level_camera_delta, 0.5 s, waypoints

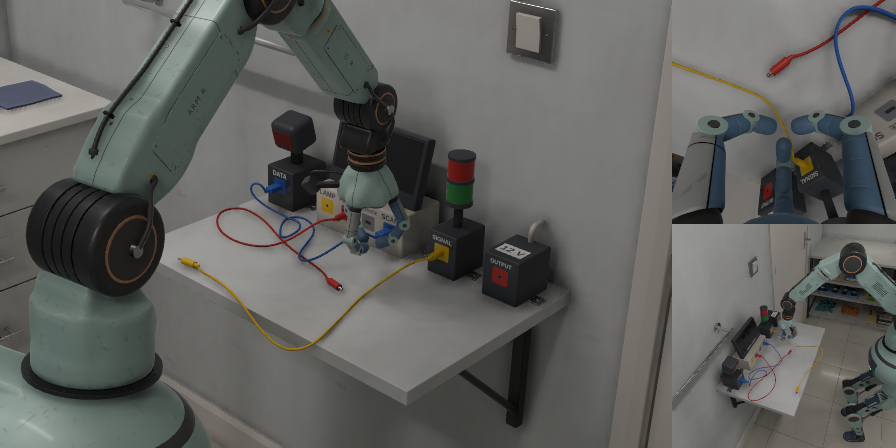R 63 811 1620, 5 100 7, 52 -8 85, 19, tips 0 -18 133, 15 9 133, -15 8 133. Base. Camera 1666, 0 43 90, 100 -1 0

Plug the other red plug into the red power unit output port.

R453528510491487505501t500500500i500500500m500500500 B500500500
